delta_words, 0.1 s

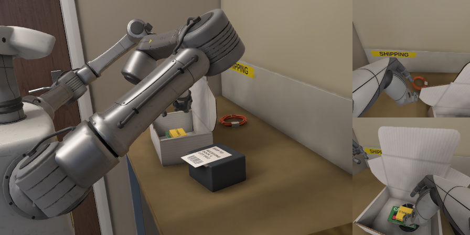R -34 367 1151, -9 86 50, 98 0 18, 35, tips 13 15 134, 16 86 136, 7 46 79, -11 44 70. L 1 293 1403, 31 79 -53, -87 0 -49, 18, tips 15 -27 134, 17 -75 135, 7 -47 80, -11 -43 71. Base. Camera 506, -3 32 95, 100 9 0

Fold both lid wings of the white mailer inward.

R left 17 up 22 near 38 tipaway 1 cw 3t500500500i500500500m500501502r500499501 L right 0 open 1t500500500i500501500m500500500r500500500 B500500500
